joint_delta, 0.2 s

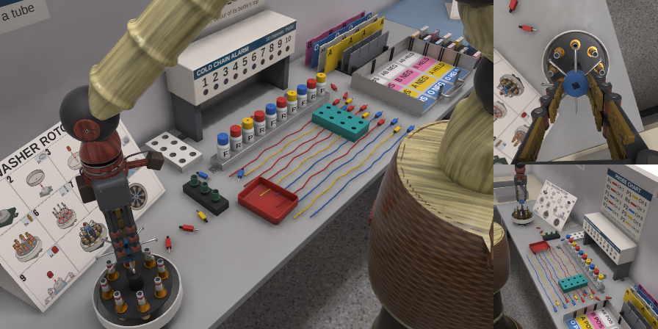R joints -30 33 27 74 0 45 -17, 607 338 213, 0 0 -100, -74 68 0, 40. Torso joints 411. Base. Camera 189 764 871, 29 -70 -65, -93 -38 0

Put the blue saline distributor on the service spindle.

R500520507492500483495491 B500500500
